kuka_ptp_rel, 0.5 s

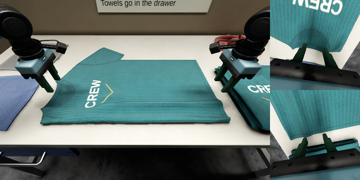R joints 127 53 -87 95 92 -95 -48, 551 -318 884, 1 0 -100, 100 0 1, 48. L joints 131 51 -93 96 95 -92 -46, 552 300 884, 1 0 -100, -100 1 -1, 50. Torso joints 314. Base. Head 0 48. Camera 222 0 1213, 67 0 -74, 0 -100 0

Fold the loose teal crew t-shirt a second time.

R: PTP_REL {A1 -0.17, A2 -1.54, A3 0.18, A4 -3.05, A5 0.39, A6 -0.56, A7 -1.05}
R: GRIP(50.5)
L: PTP_REL {A1 -0.13, A2 -1.83, A3 -0.01, A4 -3.15, A5 0.41, A6 -1.08, A7 -1.31}
